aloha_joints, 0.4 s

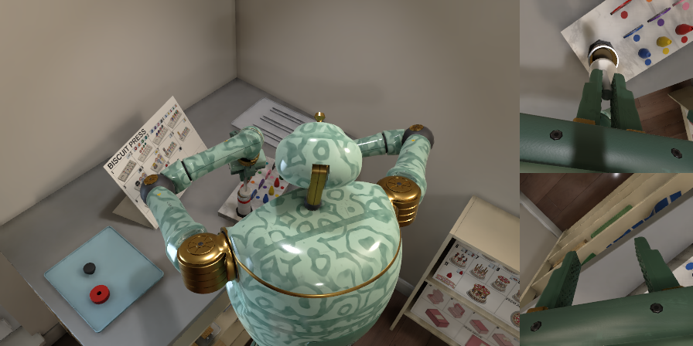R joints 82 53 -104 121 97 -88 94, 365 -225 105, 1 0 -100, -6 100 0, 58. L joints 79 14 -78 103 106 -123 -58, 443 6 226, 25 -2 -97, -8 -100 0, 10. Torso joints 420. Base. Camera -416 314 1215, 63 -26 -73, -37 -93 2
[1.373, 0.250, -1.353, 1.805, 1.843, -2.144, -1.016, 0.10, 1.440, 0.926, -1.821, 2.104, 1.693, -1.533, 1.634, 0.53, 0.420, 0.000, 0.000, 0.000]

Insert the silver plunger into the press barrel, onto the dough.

[1.342, 0.267, -1.368, 1.871, 1.707, -2.128, -0.996, 0.00, 1.440, 0.926, -1.821, 2.104, 1.693, -1.533, 1.635, 0.53, 0.420, 0.000, 0.000, 0.000]
